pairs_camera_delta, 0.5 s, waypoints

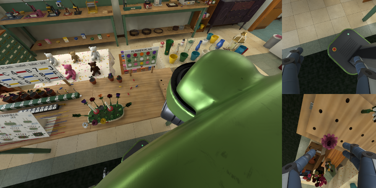R 460 -28 981, 11 43 90, -70 -61 38, 69, tips 0 -44 145, 12 43 146, -12 43 146. L -258 712 857, 6 9 99, 98 16 -7, 126, tips 0 75 145, 12 -74 147, -12 -74 147. Base. Head -42 57. Camera 1811, 0 -53 -85

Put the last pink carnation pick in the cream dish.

R: position x=+0 y=+23 z=+39 rotation rx=-0.1 ry=+0.4 rz=-0.3 grip=+1 thumb thumb_x=+0 thumb_y=+0 thumb_z=+0 index index_x=+0 index_y=+0 index_z=+0 middle middle_x=+0 middle_y=+0 middle_z=+0 | L: position x=+0 y=+0 z=+0 | base forward=+0 left=+0 turn_left=+0.0
